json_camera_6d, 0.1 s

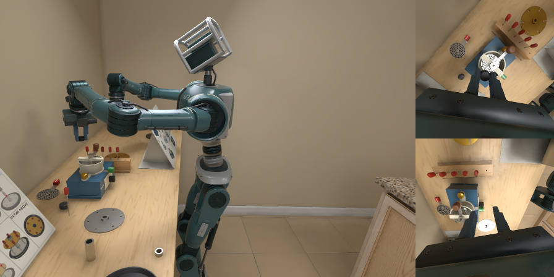R -417 -56 1099, -3 98 18, 94 -4 34, 36. L -513 -5 960, -23 83 51, 80 -14 58, 20. Base. Camera 606, 8 -94 -33
{"right": {"position": [-0.417, -0.056, 1.099], "rotation": [-0.339, -0.174, 0.924, 0.940, -0.036, 0.338], "gripper": 0.036}, "left": {"position": [-0.513, -0.005, 0.960], "rotation": [-0.554, -0.546, 0.628, 0.799, -0.139, 0.585], "gripper": 0.020}, "base": [0.000, 0.000, 0.000]}

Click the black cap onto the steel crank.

{"right": {"position": [-0.417, -0.057, 1.098], "rotation": [-0.340, -0.174, 0.924, 0.940, -0.037, 0.339], "gripper": 0.036}, "left": {"position": [-0.500, 0.010, 0.994], "rotation": [-0.519, -0.555, 0.650, 0.825, -0.127, 0.551], "gripper": 0.000}, "base": [0.000, 0.000, 0.000]}
